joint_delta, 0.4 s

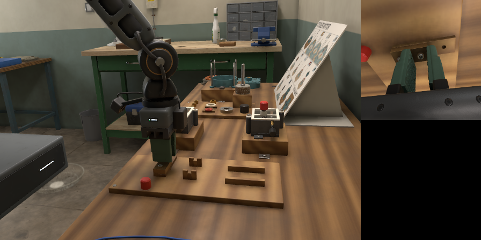R joints -24 28 116 0 36 24, 428 168 46, 0 0 -100, 0 100 0, 19. Torso joints 483. Base. Camera 621 -396 308, -25 92 -31, 97 25 -5

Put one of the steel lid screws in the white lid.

R500508501500491501481 B500500500
